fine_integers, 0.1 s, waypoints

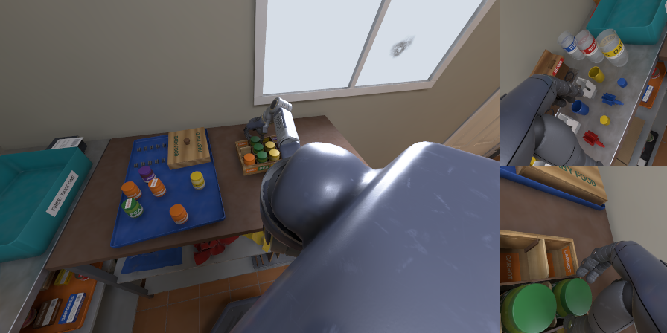R 464 -682 86, 4 -17 -98, 99 15 1, 51, tips 15 14 125, 24 79 126, 6 79 126, -10 43 56, -22 41 51. L 429 354 347, 0 0 -100, -99 -15 0, 96, tips 15 12 123, 21 -106 124, 4 -106 125, -13 -107 122, -28 -104 102. Base. Head -56 47. Camera 78 -67 662, 38 -56 -73, -83 -56 0
46386,-68161,8573,19581,22701,-1571,5071,1499,1351,12473,2393,7895,12555,596,7949,12563,-1046,4314,5571,-2207,4136,5073,42925,35442,34652,23776,-20527,-16,9600,1505,1199,12309,2111,-10566,12423,400,-10620,12530,-1255,-10690,12154,-2815,-10437,10222,0,0,0,-9750,8236

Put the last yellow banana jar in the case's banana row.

47480,-66211,11573,19660,22805,-1635,5696,1505,1140,12469,2390,8240,12554,594,8295,12561,-1040,4100,6315,-2120,3975,5644,42925,35486,34656,23768,-20519,0,9600,1505,1199,12309,2111,-10567,12423,400,-10620,12530,-1255,-10690,12154,-2815,-10437,10222,-28,-21,0,-9718,8220
